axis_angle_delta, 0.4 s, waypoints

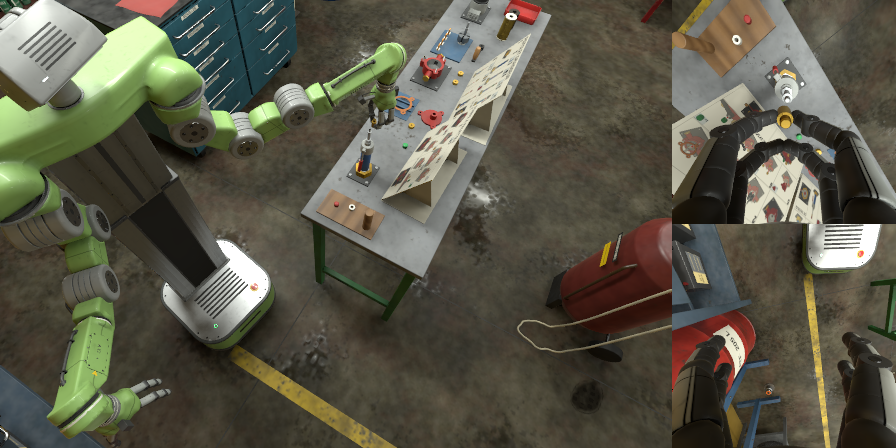R 433 -377 216, 0 0 -100, 0 100 0, 126, tips 18 -74 147, 18 74 147, -18 74 147, -18 -74 147. L 339 717 293, 1 0 -100, -88 47 -1, 11, tips 18 14 146, 18 -13 146, -18 -5 143, -18 6 143. Base. Camera 794 -93 1261, -28 37 -88, 76 65 3

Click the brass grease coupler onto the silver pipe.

right position: 0.1 0.0 0.0; rotation: 0.84 0.51 0.15 0.1
left position: -0.2 0.0 -0.6; rotation: -0.23 0.97 -0.03 0.5; gripper: 0.0; thumb: 0.0 -1.7 -0.7; index: 0.0 2.4 -1.1; middle: 0.0 1.5 -0.8; ring: 0.0 -1.5 -0.8
base: 0.0 0.0 0.0
